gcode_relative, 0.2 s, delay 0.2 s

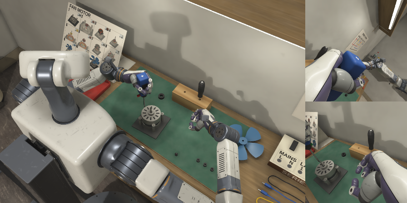R 455 -195 983, -24 66 -71, 94 35 0, 4, tips 17 33 106, 18 61 108, 6 43 74, -10 40 66, -22 39 59. L 424 4 1085, -47 -88 -7, -86 47 -21, 0, tips 18 -32 125, 18 -49 117, 4 -35 111, -10 -40 113, -27 -53 108. Base. Camera -198 -523 2085, 47 38 -80, 60 -80 -2

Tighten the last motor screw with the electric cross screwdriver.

T1 G91 G1 X0.0 Y0.0 Z0.0 A0.0 B0.0 C0.0 S4.7
T2 G91 G1 X5.5 Y0.3 Z-8.4 A0.0 B0.0 C-0.3 S0.0
